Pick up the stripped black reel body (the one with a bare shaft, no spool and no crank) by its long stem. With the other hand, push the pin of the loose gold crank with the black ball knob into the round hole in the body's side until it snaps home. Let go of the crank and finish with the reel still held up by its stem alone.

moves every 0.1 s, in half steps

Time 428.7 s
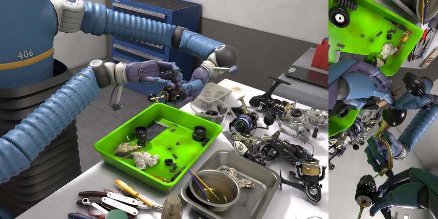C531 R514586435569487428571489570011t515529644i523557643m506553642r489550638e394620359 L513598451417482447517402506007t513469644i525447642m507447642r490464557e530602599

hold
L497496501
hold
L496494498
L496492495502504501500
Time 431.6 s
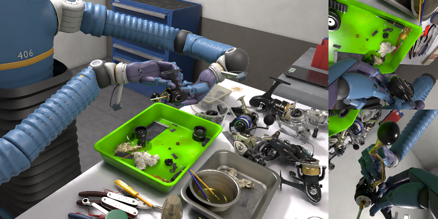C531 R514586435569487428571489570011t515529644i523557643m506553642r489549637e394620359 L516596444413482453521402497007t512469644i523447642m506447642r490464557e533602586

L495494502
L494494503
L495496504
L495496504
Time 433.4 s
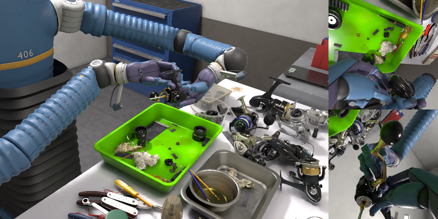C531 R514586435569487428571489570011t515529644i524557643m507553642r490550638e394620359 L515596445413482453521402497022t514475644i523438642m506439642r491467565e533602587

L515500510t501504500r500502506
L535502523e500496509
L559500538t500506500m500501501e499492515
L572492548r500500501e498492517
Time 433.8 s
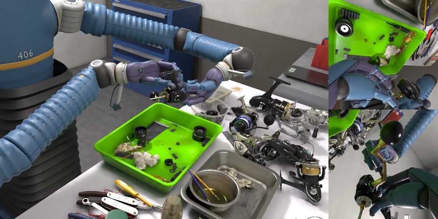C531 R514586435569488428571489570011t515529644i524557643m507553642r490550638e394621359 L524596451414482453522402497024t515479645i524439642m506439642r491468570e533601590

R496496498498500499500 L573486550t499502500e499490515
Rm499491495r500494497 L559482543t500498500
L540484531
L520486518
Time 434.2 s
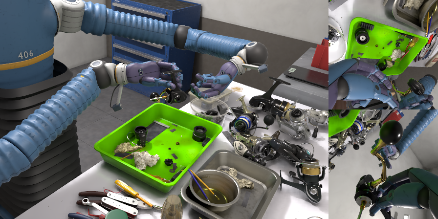C531 R514586435568487428571489570011t515529644i524557643m506553642r489549637e394621359 L536594459414482453522402497023t515478645i524439642m506440643r491468570e533599593

L507492508
hold
hold
hold
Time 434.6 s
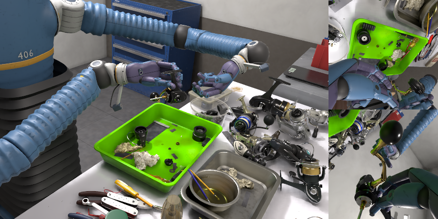C531 R514586435568487428571489570011t515529644i524557643m506553642r489549637e394621359 L537594459414482453522402497023t515478645i524439642m506440643r491468570e533598594

hold
hold
hold
hold
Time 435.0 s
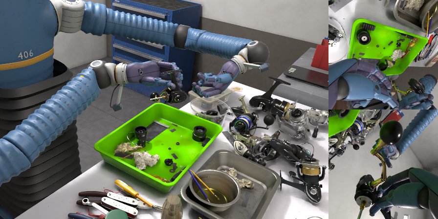C531 R514586435568487428571489570011t515529644i524557643m506553642r489549637e394621359 L537594459414482453522402497023t515478645i524439642m506440643r491468570e533598594

hold
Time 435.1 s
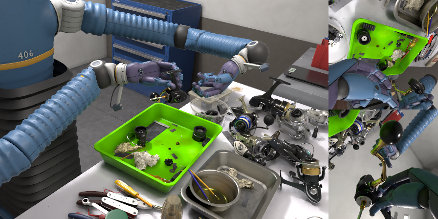C531 R514586435568487428571489570011t515529644i524557643m506553642r489549637e394621359 L537594459414482453522402497023t515478645i524439642m506440643r491468570e533598594

hold
hold
hold
hold
hold
hold
hold
hold
hold
hold
hold
hold
hold
Rt501525498i496481492
hold
hold
hold
hold
hold
hold
hold
hold
hold
hold
hold
hold
hold
hold
hold
hold
hold
hold
Rm499493497r501496498
hold
hold
hold
hold
hold
hold
hold
hold
hold
hold
hold
hold
hold
Rr500497499
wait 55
Rm501494497
hold
hold
hold
hold
hold
hold
hold
hold
hold
hold
hold
hold
hold
hold
hold
hold
hold
hold
hold
hold
hold
hold
hold
hold
hold
hold
hold
hold
hold
hold
hold
hold
hold
hold
hold
hold
hold
hold
hold
hold
hold
hold
done
